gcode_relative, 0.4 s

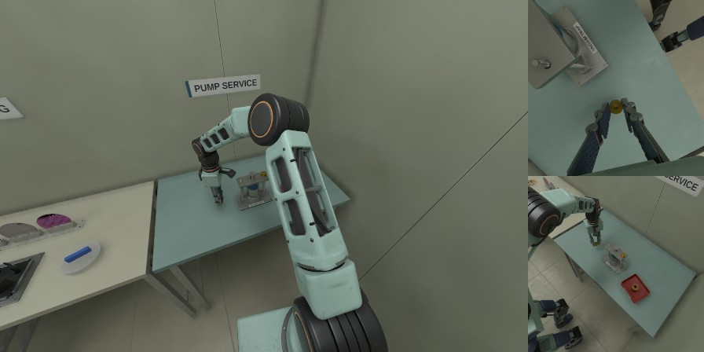R 556 219 90, 0 -1 -100, -99 14 -1, 27. Base. Camera 3 120 691, 74 -14 -66, -19 -98 0

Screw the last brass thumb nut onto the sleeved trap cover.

G91 G1 X10.2 Y-27.2 Z61.0 A0.1 B0.0 C37.6 S0.0
